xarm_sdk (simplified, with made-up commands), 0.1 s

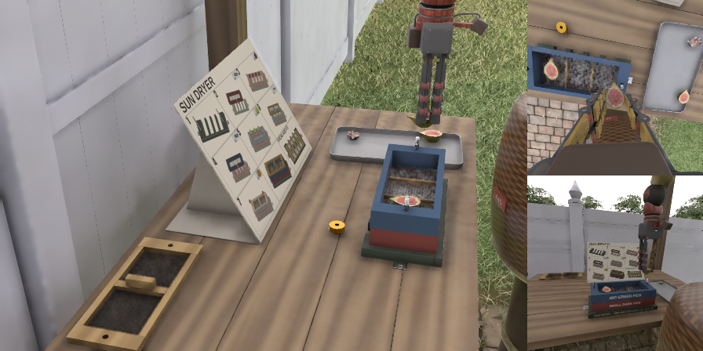R 357 -44 189, -1 -1 -100, -12 -99 1, 36. Camera 737 1114 672, -4 -88 -47, -100 6 -2
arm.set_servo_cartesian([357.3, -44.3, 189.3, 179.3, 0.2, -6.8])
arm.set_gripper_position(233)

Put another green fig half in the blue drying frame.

arm.set_servo_cartesian([375.1, -15.8, 162.8, 179.6, 0.5, -18.3])
arm.set_gripper_position(222)
